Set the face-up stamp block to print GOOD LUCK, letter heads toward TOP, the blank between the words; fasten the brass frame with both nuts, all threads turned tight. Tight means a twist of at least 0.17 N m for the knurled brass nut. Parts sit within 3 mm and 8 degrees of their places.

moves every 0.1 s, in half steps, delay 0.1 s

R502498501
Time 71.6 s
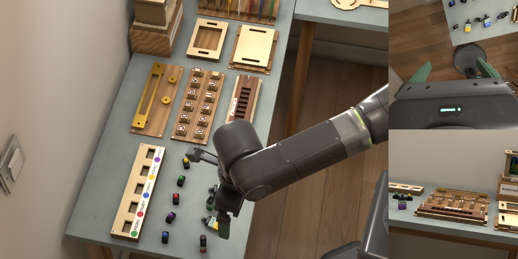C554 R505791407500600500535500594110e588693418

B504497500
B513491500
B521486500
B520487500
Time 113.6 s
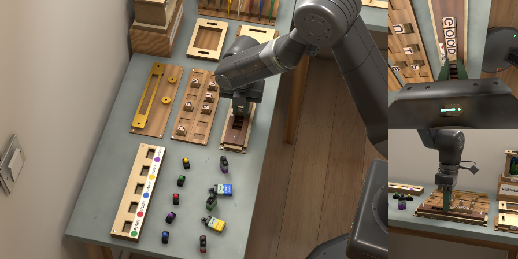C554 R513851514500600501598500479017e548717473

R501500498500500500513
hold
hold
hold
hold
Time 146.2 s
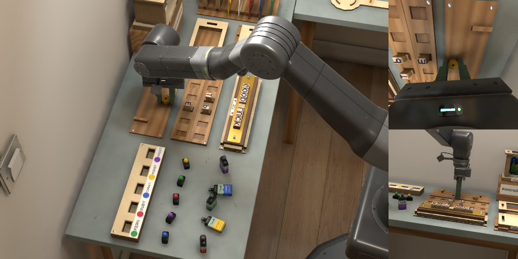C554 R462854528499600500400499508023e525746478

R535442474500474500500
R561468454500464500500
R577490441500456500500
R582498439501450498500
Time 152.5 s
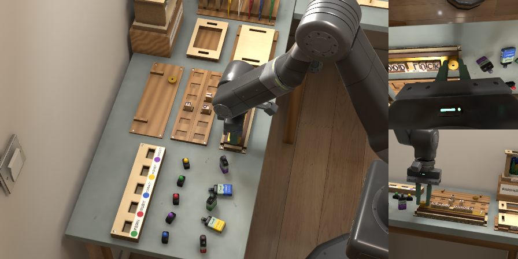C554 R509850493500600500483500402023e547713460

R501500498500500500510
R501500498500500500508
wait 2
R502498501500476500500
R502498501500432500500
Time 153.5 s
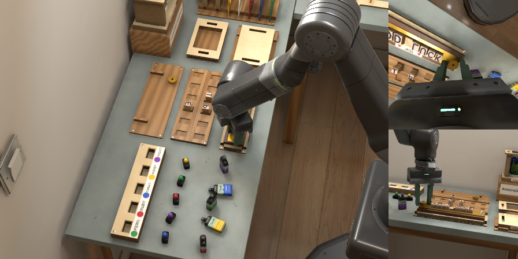C554 R509850493500600500545500411031e547713460

R501500498500390500500
R503498499500390500500
R502498501500390500500
R502498501500392500500
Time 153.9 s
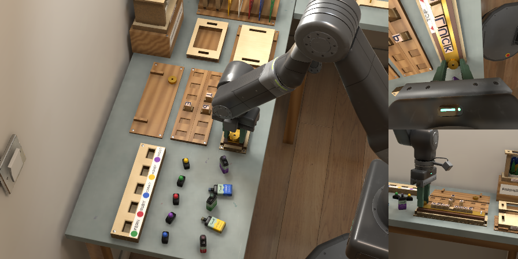C554 R509850493500600500596500472031e547713460

R501500498500392500500
R501500498500390500500
R503498499500390500500
R502498501500392500500
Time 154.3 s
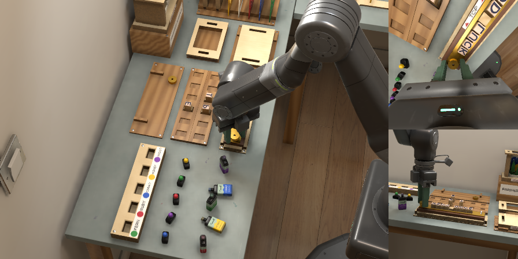C554 R509850493500600500586500552031e546713460

R502498501500392500500
R501500498500390500500
R501500498500390500500
R501498498500390500500
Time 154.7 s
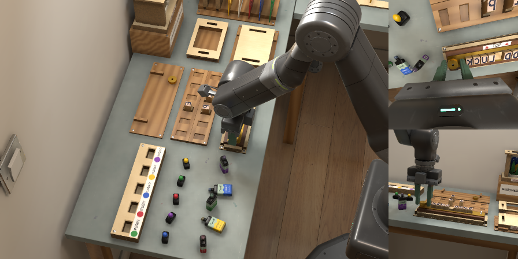C554 R509850493500600500521500598031e547713460

R502498501500392500500
R503498499500392500500
R503500499500390500500
R501498498500390500500
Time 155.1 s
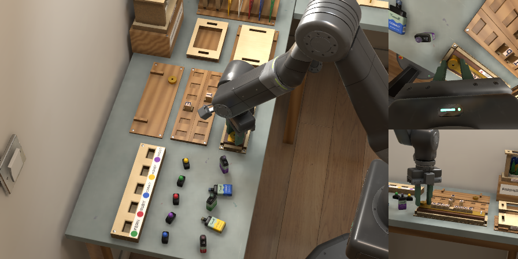C554 R509850493500600500442500582031e547713460

R500498500502390501500
R500498500502390501500
R503500499500392500500
R503500499500392500500
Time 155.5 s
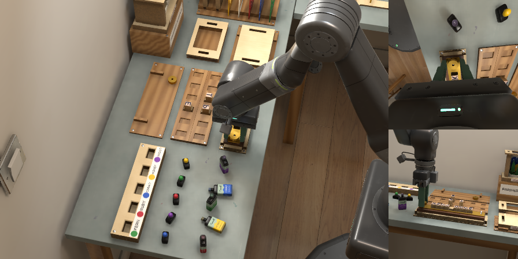C554 R509850493500600500401500513031e547713460

R503498499500390500500
R501498498500390500500
R500498500500416500500
R502500501500460500500
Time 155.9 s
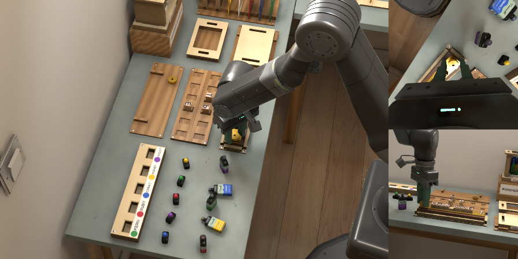C554 R509850493500600500423500436031e547713460

hold
hold
R501498498
R501498498500500500469
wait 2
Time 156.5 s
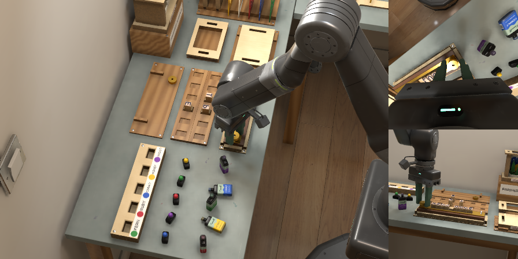C554 R509850493500600500436500423031e546713460

hold
hold
hold
R503498499500524500500
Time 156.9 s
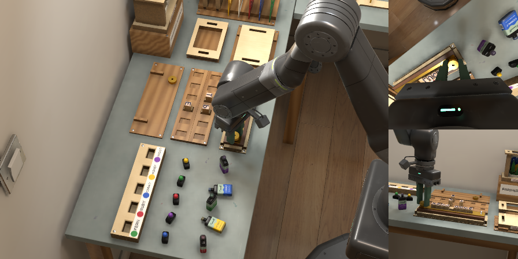C554 R509850493500600500436500423023e546713460

R503498499500568500500
R503498499500598500500
R501498498500608500500
R501498498500610500500
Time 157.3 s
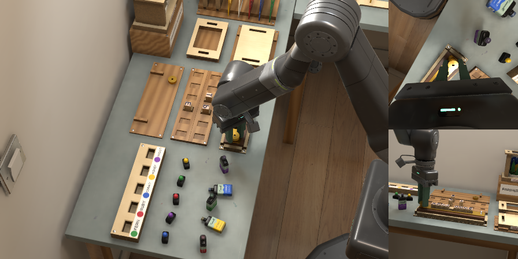C554 R509850493500600500410500457023e547713460

R501498498500610500500
R503498499500610500500
R502498501500608500500
R502498501500608500500
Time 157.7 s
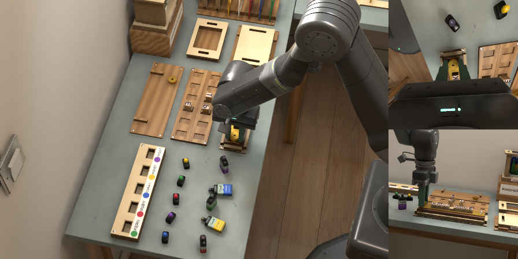C554 R509850493500600500407500538023e547713460

R501498498500610500500
R501498498500610500500
R501498498500608500500
R503498499500610500500
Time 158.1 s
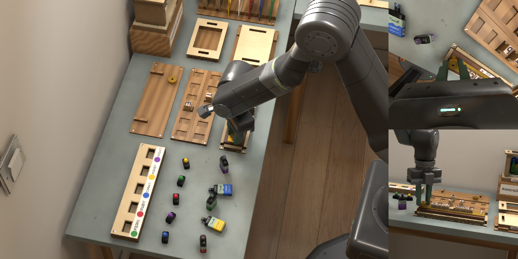C554 R509850493500600500464500593023e547713460

R503498499500610500500
R503498499500610500500
R503498499500608500500
R501498498500608500500
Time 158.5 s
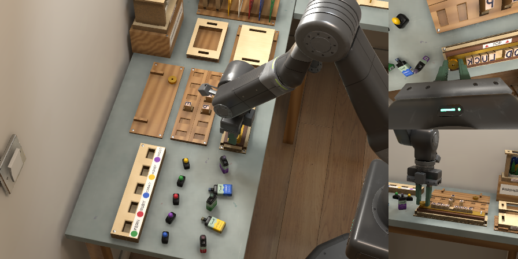C554 R509850493500600500544500590023e547713460

R501498498500610500500
R501498498500610500500
R503498499500610500500
R503498499500608500500
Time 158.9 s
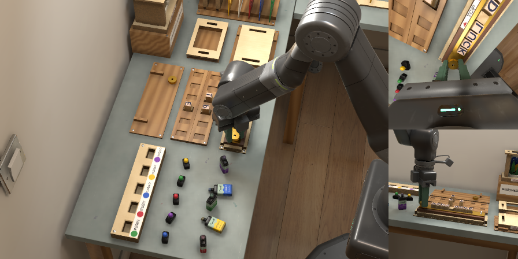C554 R509850493500600500596500529023e547713460

R501498498500608500500
R501498498500610500500
R501498498500610500500
R501498498500610500500
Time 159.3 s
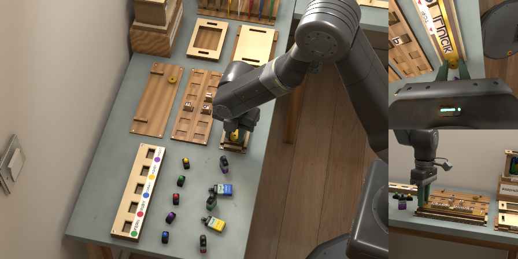C554 R509850493500600500586500449023e547713460

R501498498500610500500
R501498498500608500500
R501498498500608500500
R501498498500586500500
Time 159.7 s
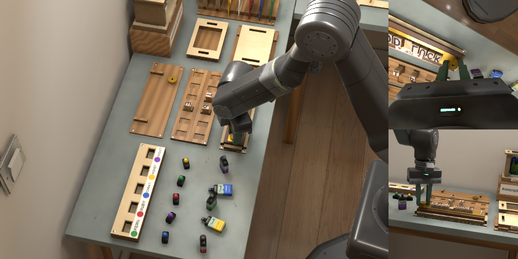C554 R509850493500600500522500402023e546713460

R501498498499542502500
hold
R503498499500500500500
hold
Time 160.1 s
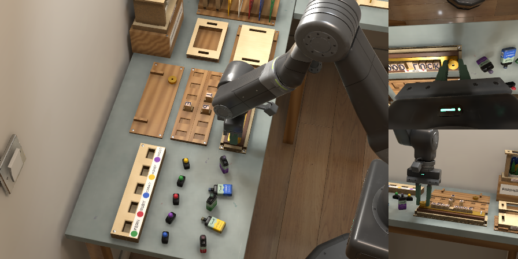C554 R509850493500600500483500401023e546713460

hold
R501498498500500500510
R501498498500500500508
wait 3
R502500501
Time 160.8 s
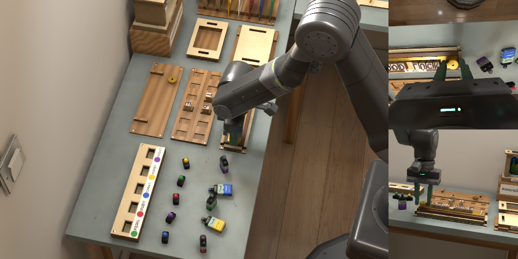C554 R509850493500600500483500401031e546713460

R502500501500476500500
R503498499500432500500
R503498499500402500500
R501498498500392500500
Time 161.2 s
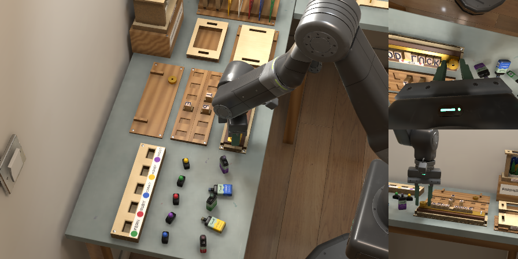C554 R509850493500600500516500401031e546713460

R500498500500390500500
R502498501500390500500
R503498499500390500500
R501498498500390500500
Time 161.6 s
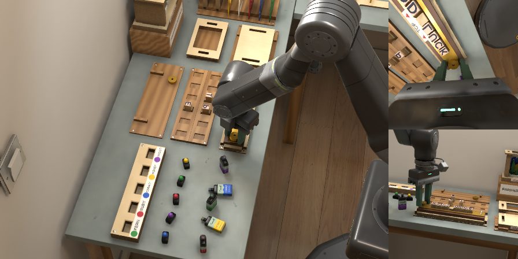C554 R509850493500600500583500445031e547713460

R501498498500392500500
R502500501500392500500
R503500499500390500500
R503498499500390500500
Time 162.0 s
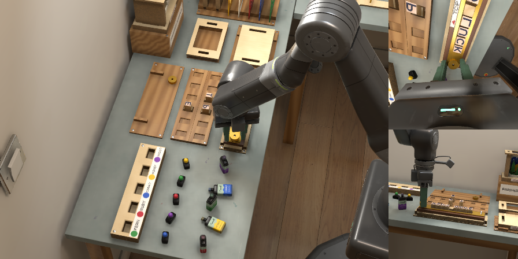C554 R509850493500600500597500523031e547713460

R501498498500392500500
R500498500500392500500
R500500500500390500500
R503500499500390500500
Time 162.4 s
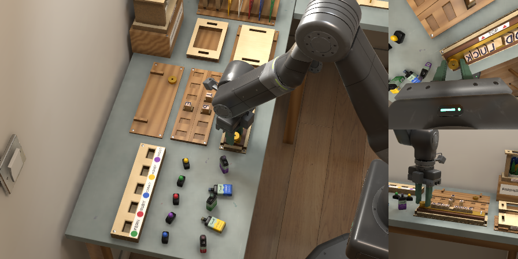C554 R509850493500600500549500587031e547713460

R503498499500390500500
R503498499500390500500
R500498500500392500500
R500500500500392500500
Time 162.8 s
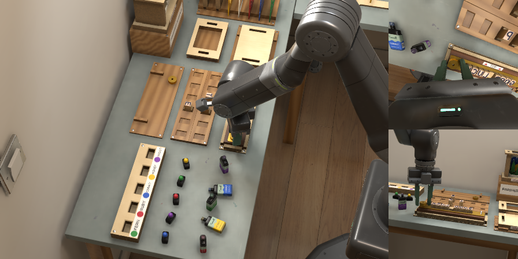C554 R509850493500600500469500595031e547713460

R503498499502390501500
R503498499502390501500
R501498498500392500500
R501500498500392500500
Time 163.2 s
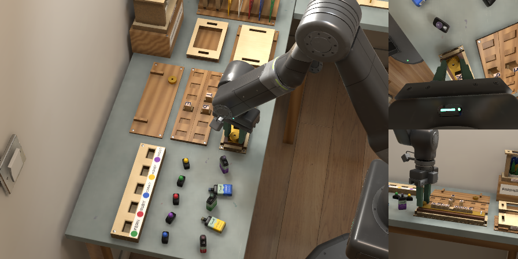C554 R509850493500600500409500542031e547713460

R503500499500390500500
R503498499500390500500
R502498501500390500500
R500498500500390500500
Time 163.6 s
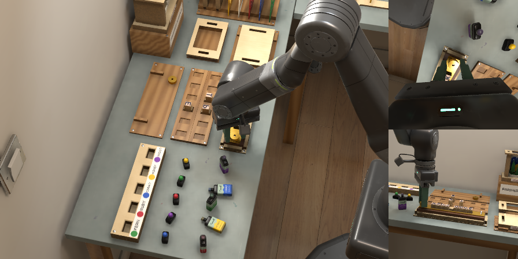C554 R509850493500600500407500462031e547713460

R501500498500416500500
R503500499500460500500
hold
hold
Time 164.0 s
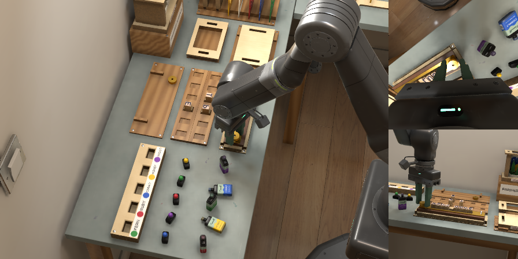C554 R509850493500600500436500423031e546713460

hold
R501498498500500500469
hold
hold
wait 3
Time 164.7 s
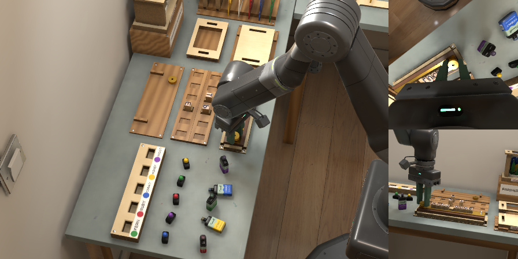C554 R509850493501600500436500423023e546713460

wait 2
R500498500499524502500
R500498500499568502500
R503498499500600500500
R503498499500608500500
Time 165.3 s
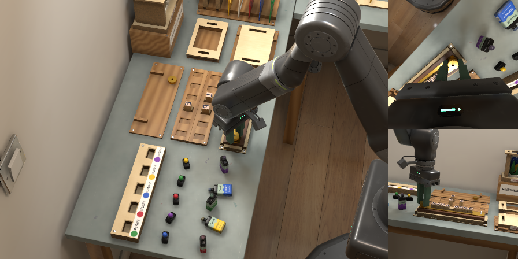C554 R509850493500600500420500440023e547713460

R503498499500608500500
R501498498500610500500
R500498500500610500500
R500498500500610500500
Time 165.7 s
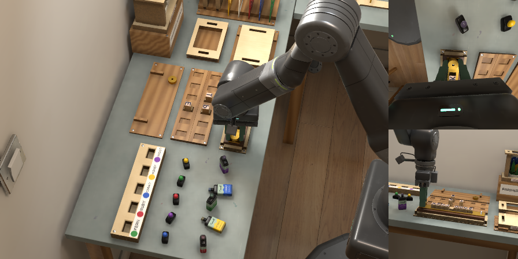C554 R509850493500600500402500517023e547713460

R503498499500608500500
R503498499500608500500
R503498499500610500500
R503498499500610500500
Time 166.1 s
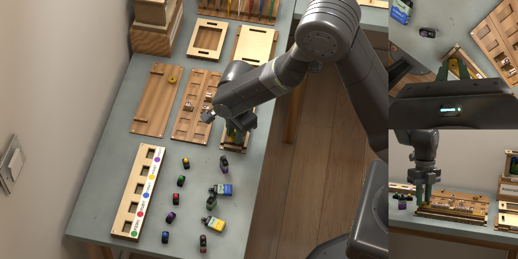C554 R509850493500600500445500584023e547713460

R503498499500610500500
R503498499500610500500
R503498499500608500500
R503498499500608500500
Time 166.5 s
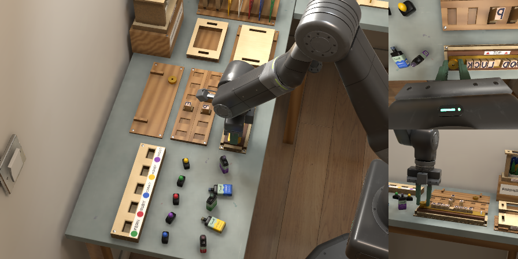C554 R509850493500600500525500597023e547713460

R501498498500610500500
R501498498500610500500
R501498498500610500500
R503498499500610500500
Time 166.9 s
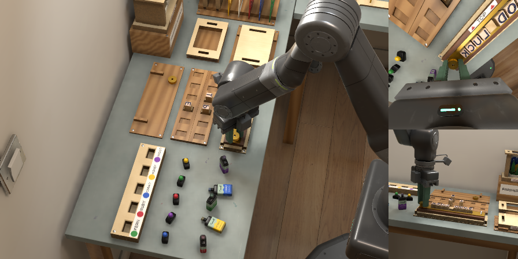C554 R509850493500600500588500548023e547713460

R503498499500608500500
R501498498500608500500
R501498498500610500500
R501498498500610500500
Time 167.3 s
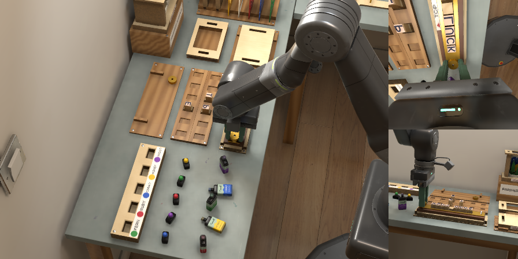C554 R509850493500600500595500469023e547713460

R501498498500610500500
R501498498500610500500
R501498498500610500500
R501498498499608502500
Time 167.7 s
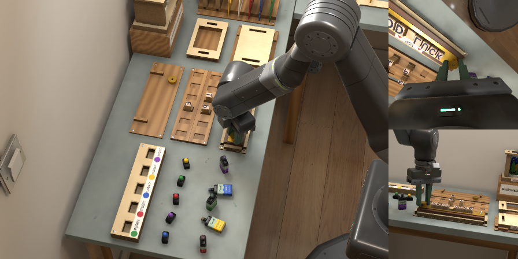C554 R509850493500600500541500409023e546713460

R501498498499584502500
R501498498500542500500
hold
hold
